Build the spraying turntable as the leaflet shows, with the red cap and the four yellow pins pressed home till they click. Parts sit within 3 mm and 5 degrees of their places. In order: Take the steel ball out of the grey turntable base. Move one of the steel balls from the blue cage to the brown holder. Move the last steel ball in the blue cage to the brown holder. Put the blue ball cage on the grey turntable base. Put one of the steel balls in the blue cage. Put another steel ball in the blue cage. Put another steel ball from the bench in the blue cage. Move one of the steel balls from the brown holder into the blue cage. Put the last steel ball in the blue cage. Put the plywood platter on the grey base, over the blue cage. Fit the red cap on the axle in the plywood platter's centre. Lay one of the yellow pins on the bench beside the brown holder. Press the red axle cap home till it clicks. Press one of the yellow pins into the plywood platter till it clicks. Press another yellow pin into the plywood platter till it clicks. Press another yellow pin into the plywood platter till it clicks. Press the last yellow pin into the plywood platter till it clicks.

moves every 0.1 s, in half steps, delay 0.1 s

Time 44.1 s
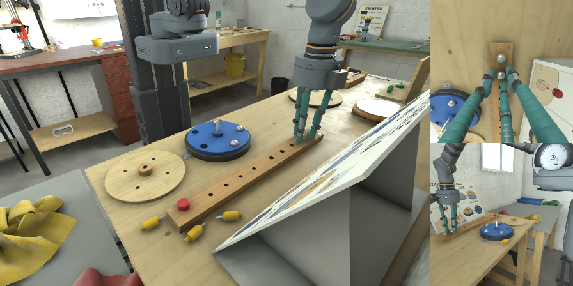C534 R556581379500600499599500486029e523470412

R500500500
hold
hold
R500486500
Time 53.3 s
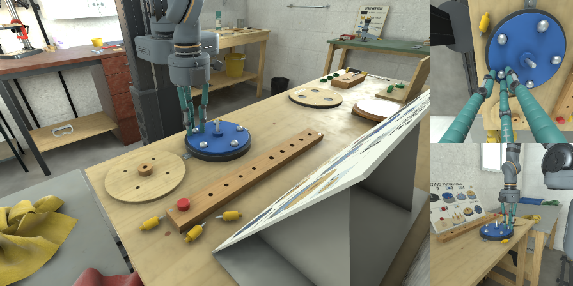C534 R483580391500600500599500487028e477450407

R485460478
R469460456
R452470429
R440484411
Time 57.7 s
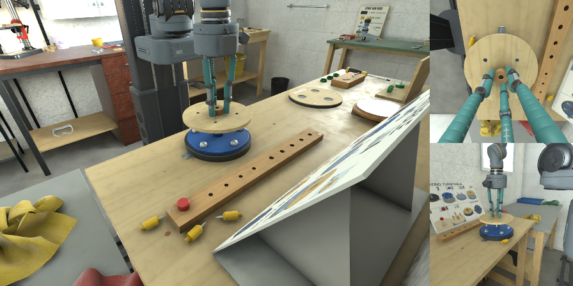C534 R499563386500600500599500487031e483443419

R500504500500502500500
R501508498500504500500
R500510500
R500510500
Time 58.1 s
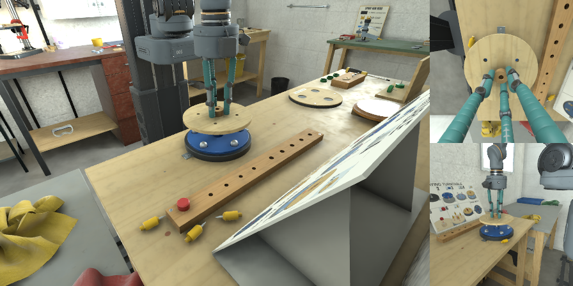C534 R500564386500600500599500485031e484444419

R500510500
R500508500
R500508500
R500508500
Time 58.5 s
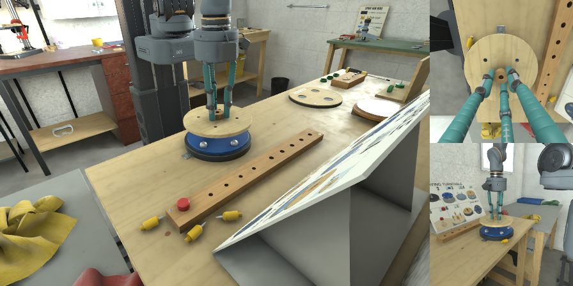C534 R500567386500600500599500485031e484445417

hold
hold
hold
R500510500
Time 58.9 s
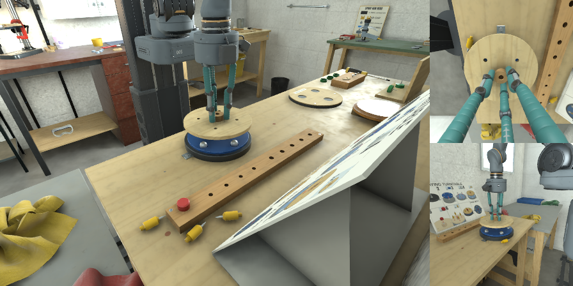C534 R500568386500600500599500485031e485445416

R500522500
R500526500
R501524498
R501518498500502500500
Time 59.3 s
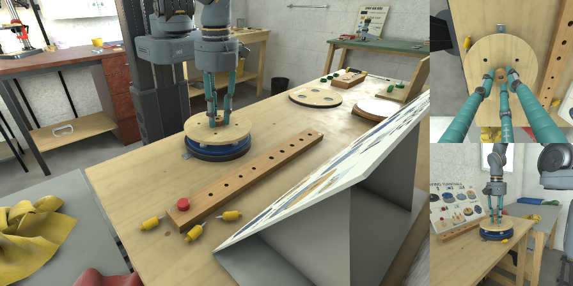C534 R499572386500600500599500485031e486447414

R501514498500504500517
R501508498500500500500
hold
hold
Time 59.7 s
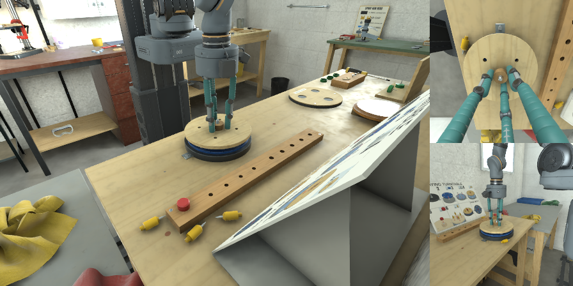C534 R500575386500600500599500485040e487449411

hold
hold
hold
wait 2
R500486500
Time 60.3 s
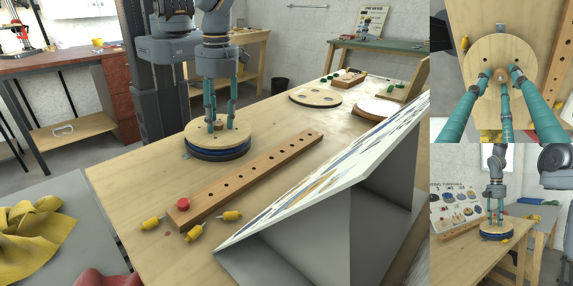C534 R500575386500600500599500485049e487449411

R499470497
R494456484
R489450465
R481460433
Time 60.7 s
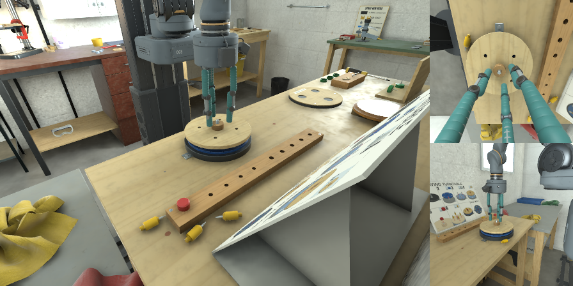C534 R499567384500600499599500485049e485446414

R473476406
R471490391
R471500391
R470506393
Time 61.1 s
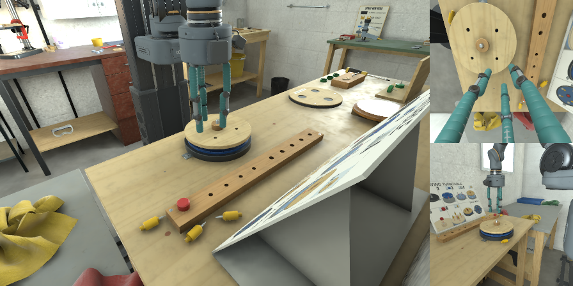C534 R493562363500600500599500485049e480449408

R471510391
R472516390
R473520392
R474520404
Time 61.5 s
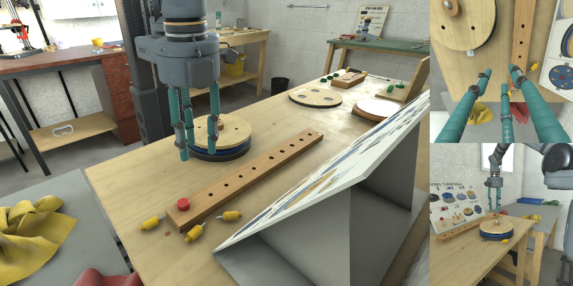C534 R487565340500600501599500485049e476463393

R477518416
R483518434
R490516452
R495510472
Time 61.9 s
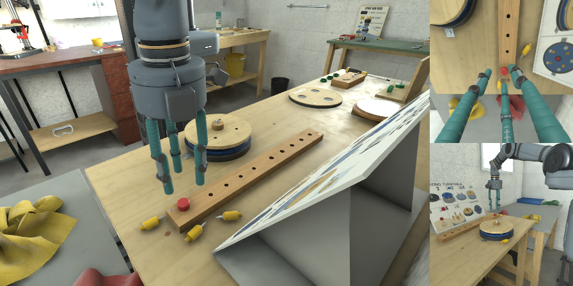C534 R482569324500600501599500485049e473483382

R499504487
hold
hold
hold
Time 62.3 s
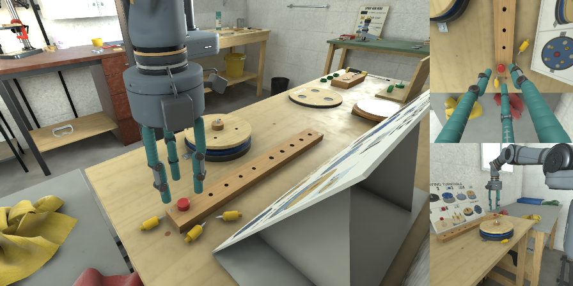C534 R482570322500600500599500485049e472489380

hold
R501514503500500500491
R500528504
R499538502
R500542500
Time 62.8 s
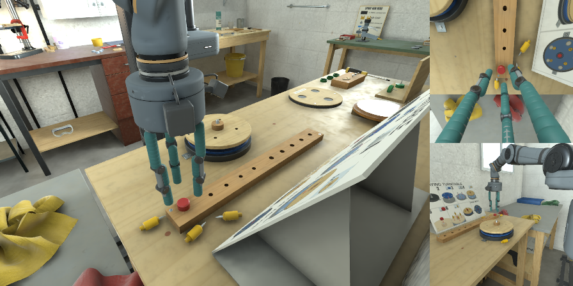C534 R482573322500600500599500485041e473489380

R501534498
R501522498500502500475
hold
R500502500500498500500
